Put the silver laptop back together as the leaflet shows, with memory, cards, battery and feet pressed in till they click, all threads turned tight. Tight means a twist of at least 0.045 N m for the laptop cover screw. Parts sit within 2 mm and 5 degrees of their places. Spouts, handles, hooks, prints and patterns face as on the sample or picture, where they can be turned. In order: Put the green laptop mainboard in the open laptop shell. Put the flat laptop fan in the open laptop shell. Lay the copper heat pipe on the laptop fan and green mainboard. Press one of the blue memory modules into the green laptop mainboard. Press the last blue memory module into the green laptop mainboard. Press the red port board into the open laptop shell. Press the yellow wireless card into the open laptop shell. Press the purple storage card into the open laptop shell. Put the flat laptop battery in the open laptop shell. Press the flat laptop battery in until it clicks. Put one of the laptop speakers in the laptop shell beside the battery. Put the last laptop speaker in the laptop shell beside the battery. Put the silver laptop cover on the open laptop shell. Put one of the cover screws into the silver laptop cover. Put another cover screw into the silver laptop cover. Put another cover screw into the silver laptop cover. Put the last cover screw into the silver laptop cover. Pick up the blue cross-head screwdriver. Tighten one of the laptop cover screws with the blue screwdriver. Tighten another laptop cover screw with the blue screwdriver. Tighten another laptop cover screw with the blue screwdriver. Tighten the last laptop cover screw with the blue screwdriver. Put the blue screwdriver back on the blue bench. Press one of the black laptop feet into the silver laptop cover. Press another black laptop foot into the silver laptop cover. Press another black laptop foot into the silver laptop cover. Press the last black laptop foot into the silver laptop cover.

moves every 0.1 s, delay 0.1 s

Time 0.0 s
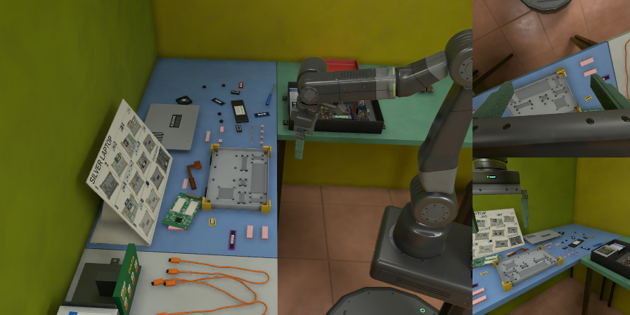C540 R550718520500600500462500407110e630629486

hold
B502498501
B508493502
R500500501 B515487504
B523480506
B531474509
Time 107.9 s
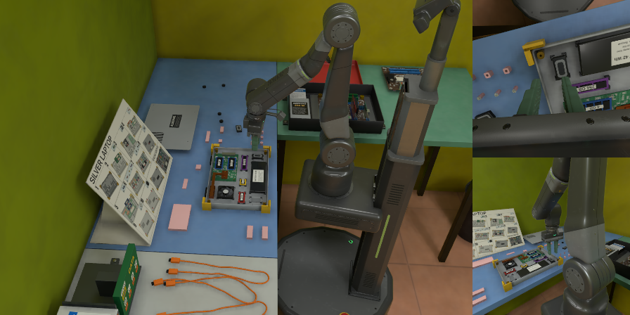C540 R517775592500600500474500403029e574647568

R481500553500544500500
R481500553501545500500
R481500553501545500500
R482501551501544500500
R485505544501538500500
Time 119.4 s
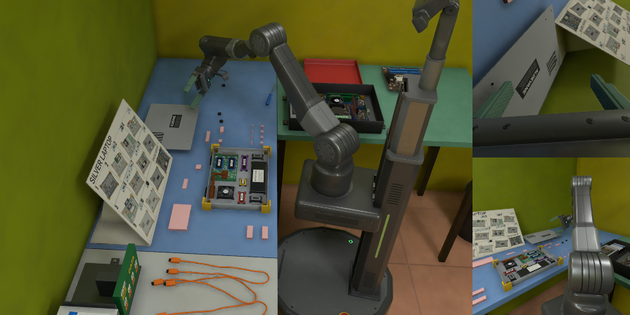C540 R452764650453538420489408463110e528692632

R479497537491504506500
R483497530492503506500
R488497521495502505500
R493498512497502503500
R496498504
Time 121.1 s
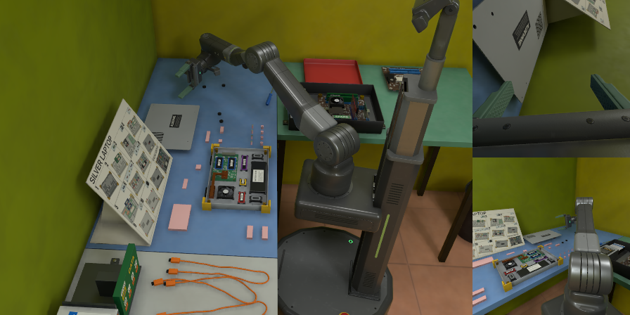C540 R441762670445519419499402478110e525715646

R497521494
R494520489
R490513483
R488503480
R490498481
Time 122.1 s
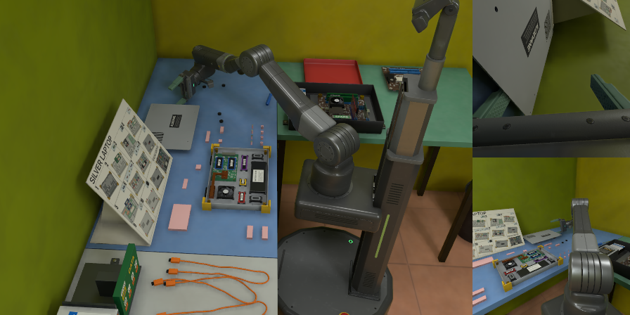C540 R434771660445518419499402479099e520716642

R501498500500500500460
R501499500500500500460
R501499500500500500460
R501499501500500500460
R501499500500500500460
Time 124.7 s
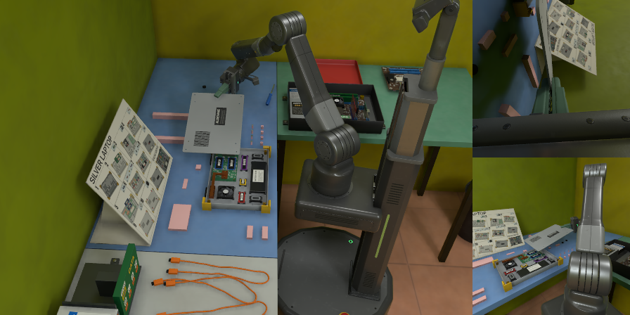C540 R482758641445520419499403477002e545678630

R522499447
R521498446
R521498446
R521498446
R520499447
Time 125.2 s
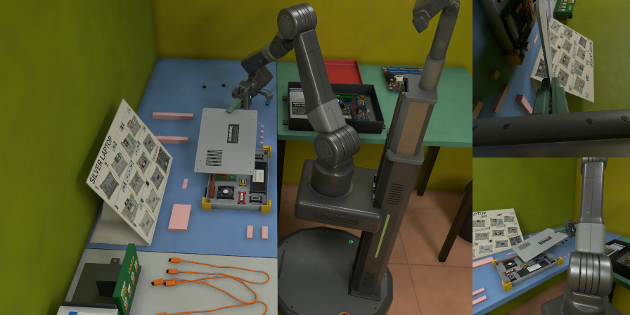C540 R494758614445520419499403477002e550666617

R519499450
R517501455
R512505469
R506508484
R503506494
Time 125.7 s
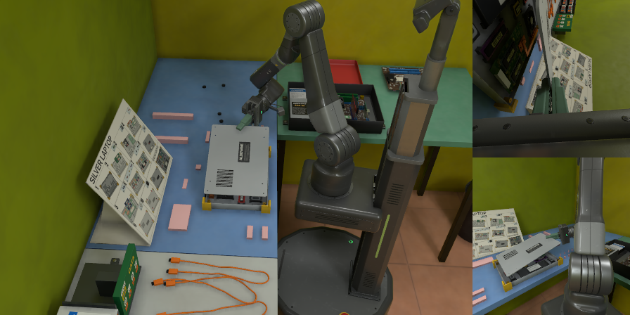C540 R503759590445520419499403477002e553660607

R501501498499500500500
hold
R500499499
hold
hold
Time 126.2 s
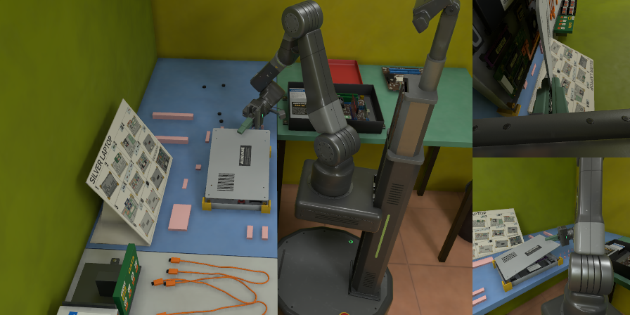C540 R503760589445520419498403477002e552660607

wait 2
R501504499498500500500
R501508499
R500509500
R500507499
R501506499
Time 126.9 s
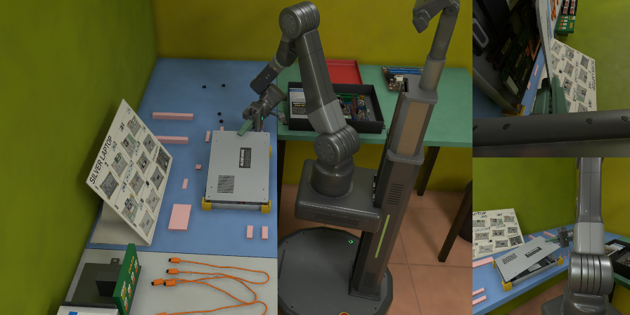C540 R503763589445519419498402478002e550663610

R501504499
R501502499
R500501499500500500540
R500500499500500500540
R501500499500500500540
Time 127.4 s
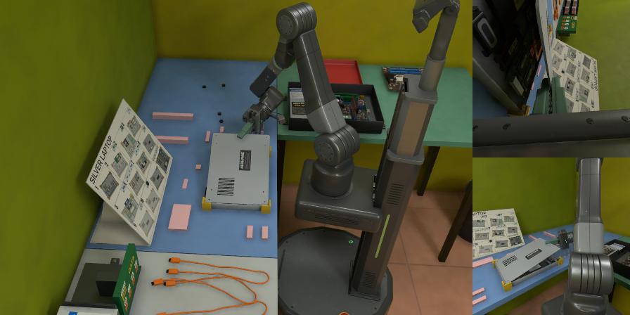C540 R503766589445520419498403478002e549664612

R501500499499500500540
R501499499499500500540
R500499499500500500500
hold
hold
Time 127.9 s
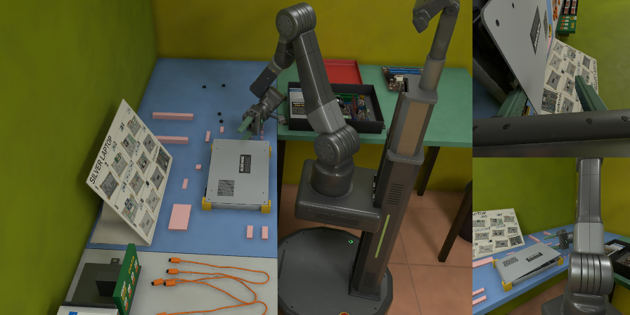C540 R503766589445519419498402478066e548664612

R501499499501500500500
R501500499504500500500
R500502498507500500500
R500504497511500500500
R501505496514500499500
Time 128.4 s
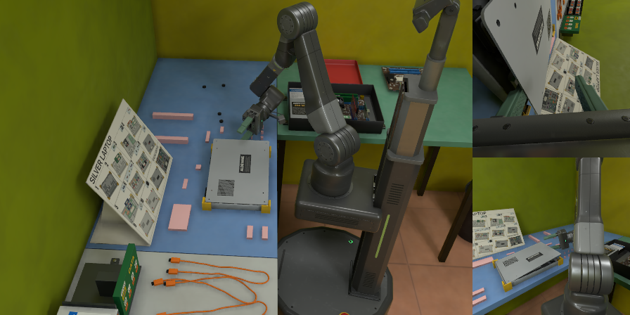C540 R503767589445523420498404473066e549663610

R501505496516500499500
R500505496516500499500
R500506496516500499500
R500506497515500499500
R500504498512500500500
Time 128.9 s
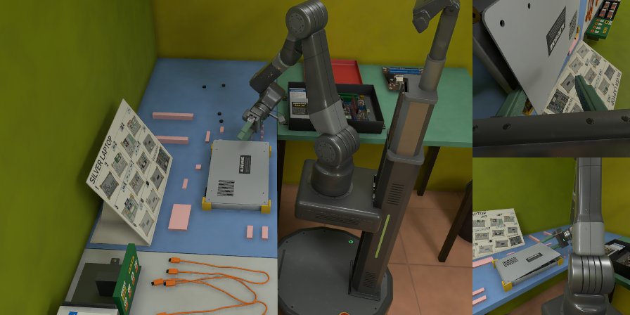C540 R503770587446545429497415448066e555656598

R501503499509500500500
R501501499506500500500
R500500499
hold
hold
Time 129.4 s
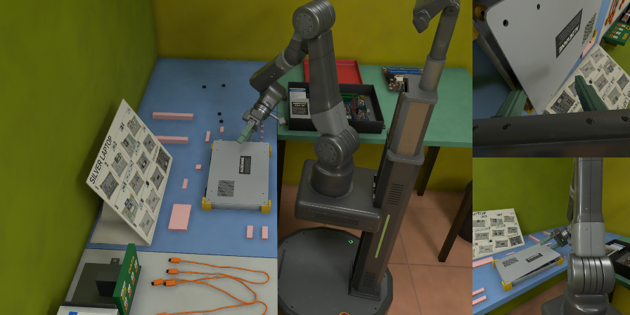C540 R503771587446555437497423436066e559653592

hold
hold
R501500502
R501500505500500499500
R501500507
R501501507
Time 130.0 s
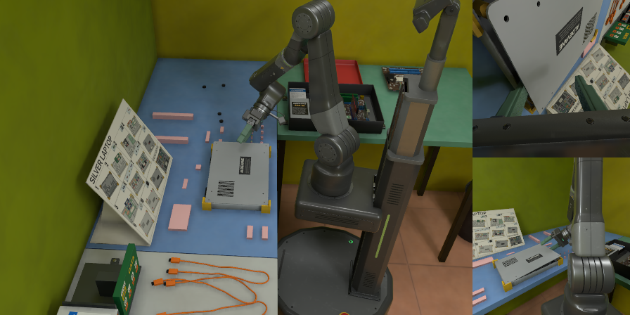C540 R503772588446556437496423436066e559653593

R501502505
R501502503
R500502502
R500503502
R501503502
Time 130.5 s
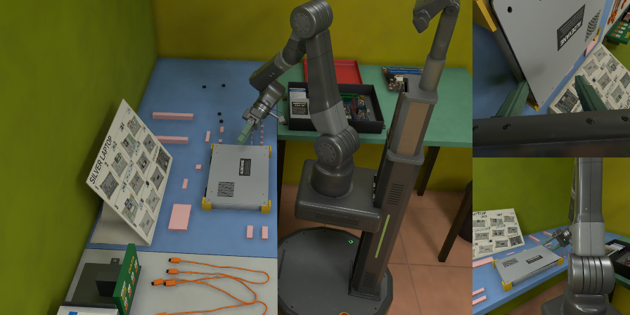C540 R503773591446556437496423436066e558654595

R501502502
R501502502
R501502502
R500501502
hold
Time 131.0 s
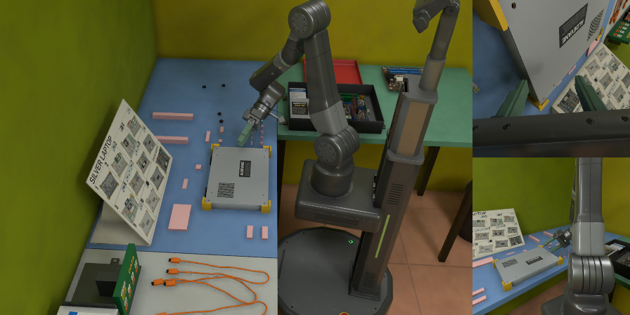C540 R503774592446556437496423436066e556655597

hold
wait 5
R501498502
R501496505
R501490506
R500485506
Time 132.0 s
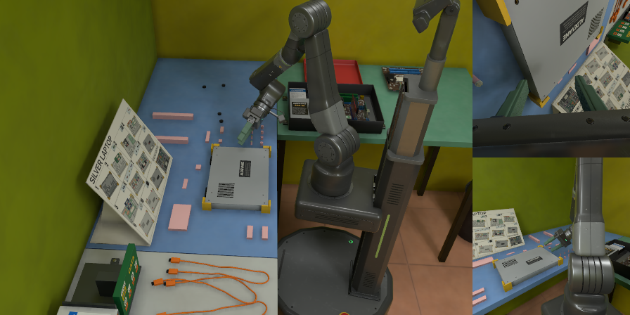C540 R503773594446556437496423436066e557655597

R501482506
R501483505
R500490503
R500496501
hold
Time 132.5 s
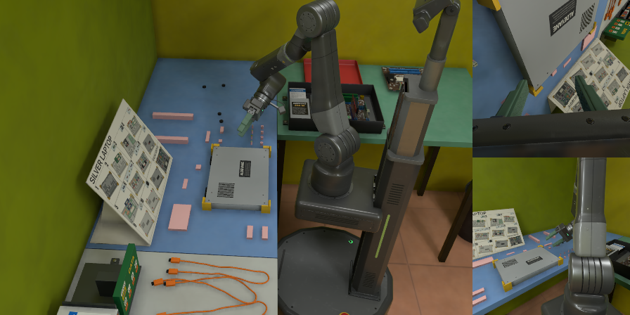C540 R504766596446556437496423436066e562653593

hold
R502501503502500498460
R504502508504500496460
R506504514507500492460
R508505520511500489500
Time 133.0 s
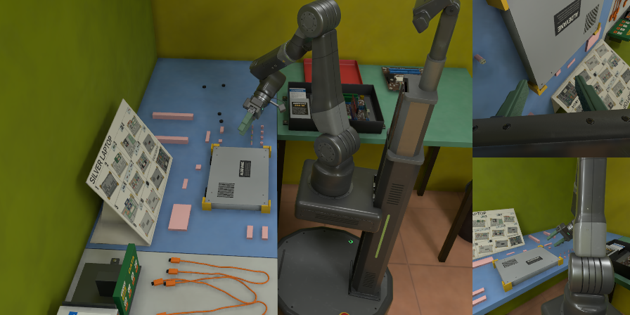C540 R505767599449560439493426433065e563652592

R509505523513499488463
R510506524514499487500
R510506525515498487500
R510505525515498488500
R510506524515498489500
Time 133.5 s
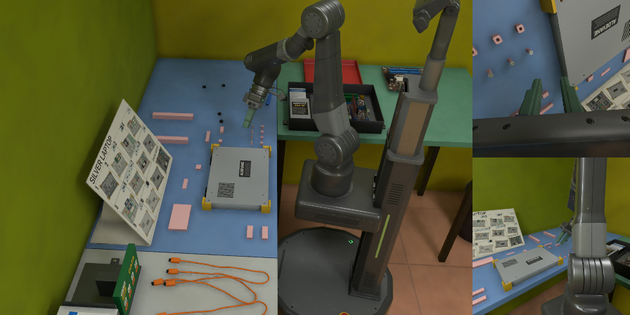C540 R510770612467583456480448417022e565651587

R510506524515497489500
R510506524515496488500
R510506524516496489500
R510506524516496489500
R510507523516496490500
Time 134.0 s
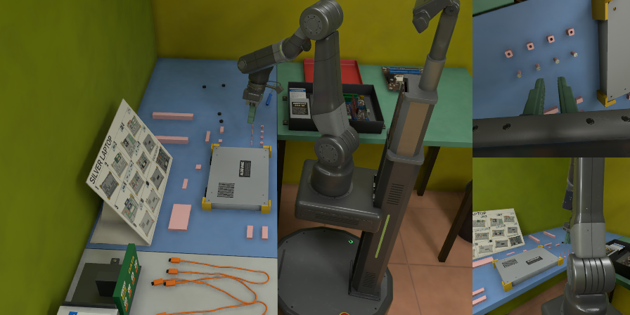C540 R515773625487597480477477405018e563651585

R509511521515496491500
R507515517512496493500
R505516510507498496500
R502514503503499498500
R501508500
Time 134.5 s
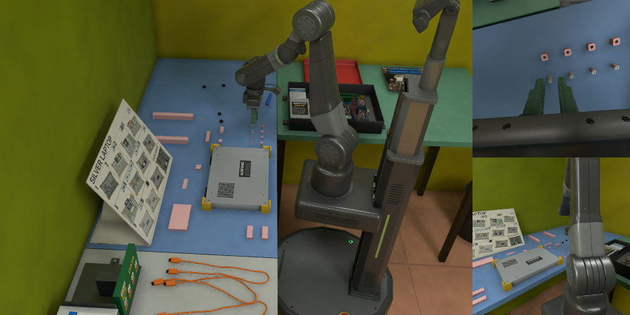C540 R518780634500600499481499402018e558652587

hold
hold
hold
R500503500501500501500
R500507500
R500508500
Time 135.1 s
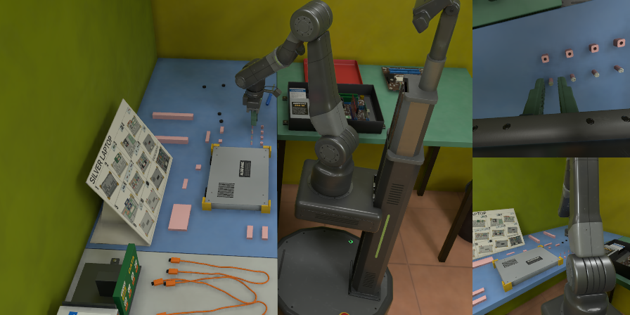C540 R518782634500600500482500402018e556653588

R500506500
hold
R501501499
R501500499500501501497
hold
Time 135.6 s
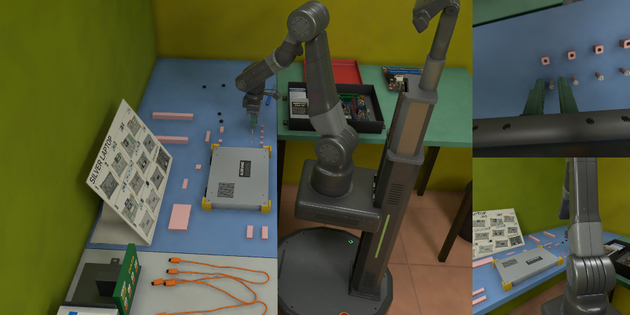C540 R518784635500600500482500402018e555654589

R500499500500500500500
hold
R500500499
R501500499500500500497
hold
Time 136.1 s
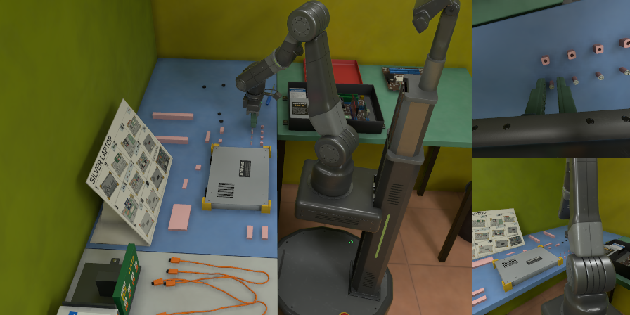C540 R518785635500600500481500402015e555654589

R500499500500500500497
R500499499
R500500499500500500497
hold
hold
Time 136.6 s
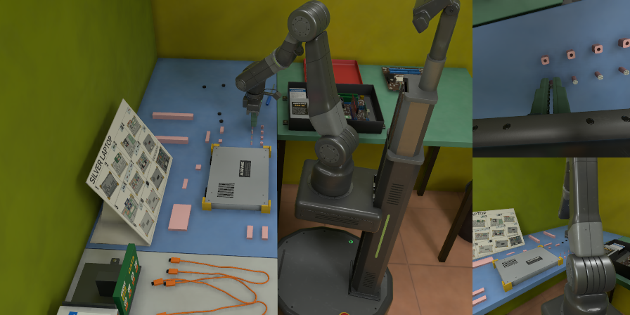C540 R518784634500600500481500402005e555654589

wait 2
R501499499500500500509
R501496499
R501488499
R498480497500501500500
R488478485500507500500
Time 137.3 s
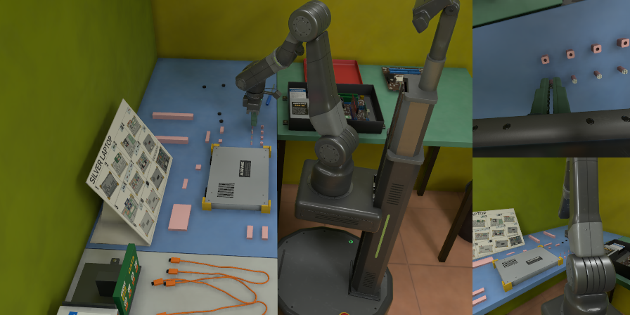C540 R518782634500600500481500402005e556653588

R477482472500513500500
R470490462500516500500
R466497458500518500500
R465499457500519500500
R465500457499519501500
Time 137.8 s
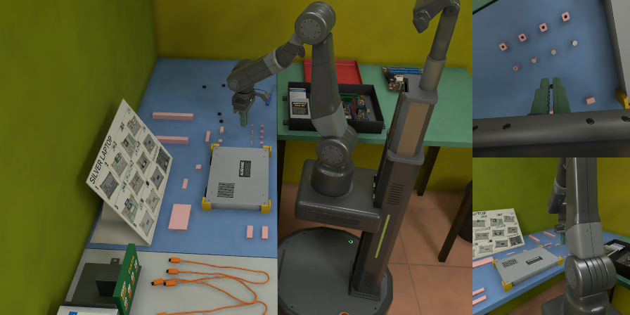C540 R506775620500600501459501409005e558651579

R465500457499520501500
R465500458499519501500
R468500462500517501500
R474501468500514500500
R484505480499509500500
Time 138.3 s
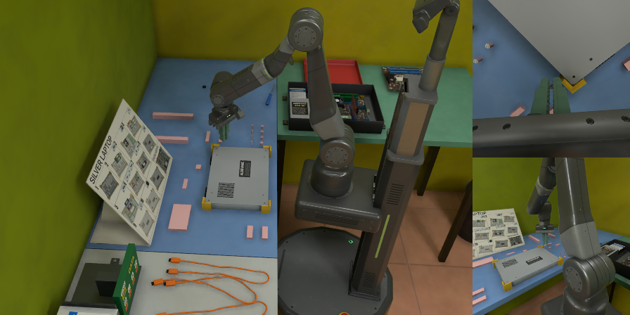C540 R488775598500600501431501428005e550653572

R493509491499504501500
R499507498
hold
R501500500500500500500
hold
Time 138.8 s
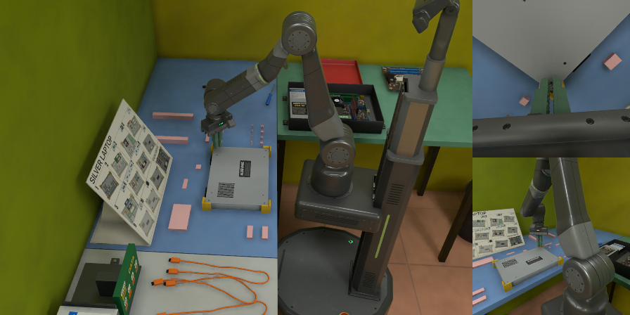C540 R483778592499600500425500434005e546654570

hold
hold
R500501501
R500503501
hold
R501502500
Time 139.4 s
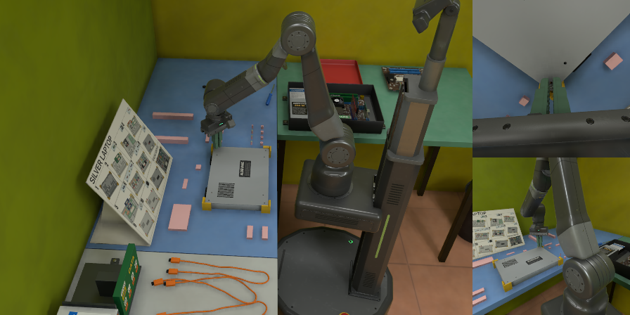C540 R483779593500600500425500434005e545655570

hold
hold
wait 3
R502500500
R502501500499500499500
R501501500
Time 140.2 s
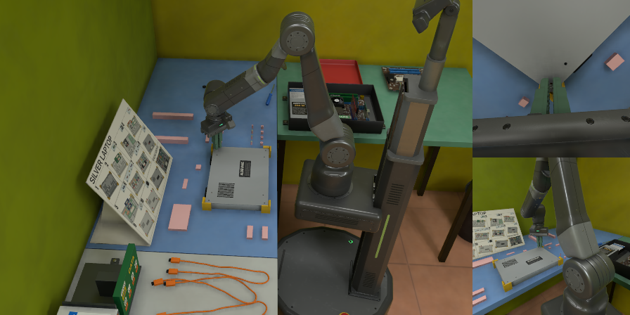C540 R483779593500600500425500434005e545655570

R500502500500500500500
hold
R501501499500500500509
hold
R501499500
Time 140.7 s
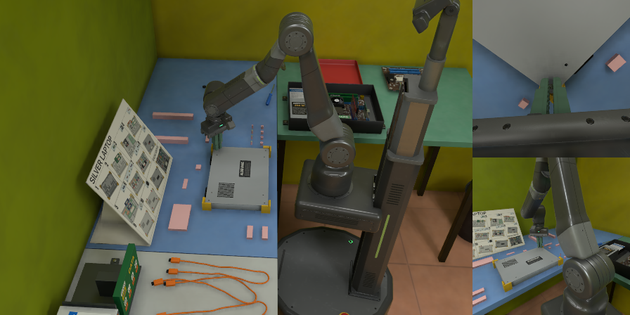C540 R483780593500600500425500434005e544655571

R501499500
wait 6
R501499501500500500510
R501499501500500500504
R502498500
R502494500
R501491500500500500503
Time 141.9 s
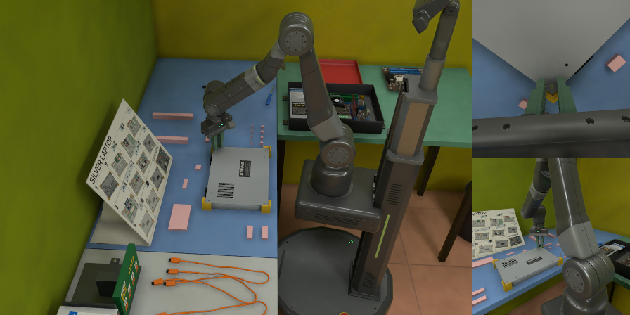C540 R483780593501600499425500434011e544655571

R500491500
R500493500
R501496500
hold
hold
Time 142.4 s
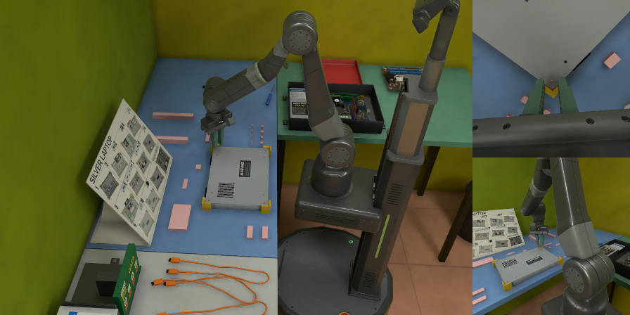C540 R483776593501600499425500434018e546654570

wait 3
R505496504500497500500
R512493510500493501500
R524495522500486501500
R534498532500479500500
R540499537500475500500
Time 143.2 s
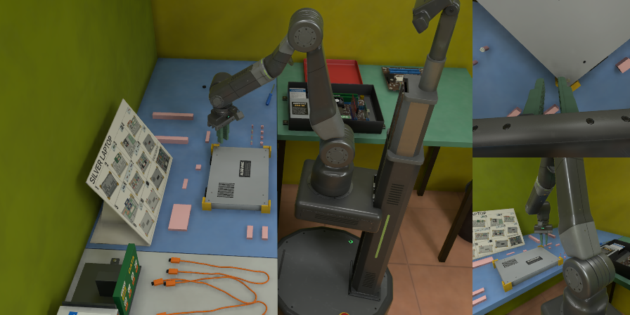C540 R490775599500600499436499423018e551653572

R541499538501473500500
R541500538501473500500
R540501538500474500500
R537505534500477500500
R531510528501481499500
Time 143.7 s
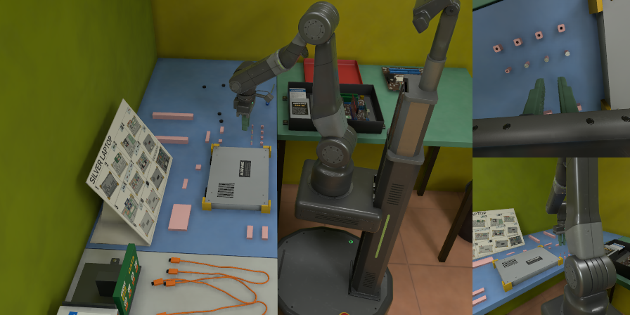C540 R512775619499600499479499402018e561650578

R518513517501488499500
R507514507501495500500
R502509501
R501503500
hold
